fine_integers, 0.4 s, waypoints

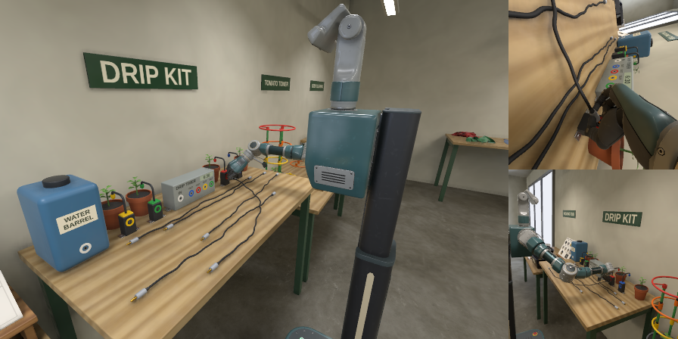R 659 -286 39, 58 3 -81, -7 100 -1, 3, tips 18 34 106, 18 59 107, 6 45 63, -10 43 56, -22 42 51. Base. Camera -90 726 513, 48 -82 -31, -86 -51 2
65915,-28569,3862,-913,25141,154,295,1831,3409,10552,1826,5879,10743,644,4530,6259,-984,4294,5599,-2225,4207,5110,0,0,0

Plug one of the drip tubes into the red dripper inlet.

66405,-28651,4313,-897,25154,135,0,1809,4198,10156,2035,4941,10217,646,4528,6268,-1018,4333,5564,-2192,4209,5115,1,0,-1
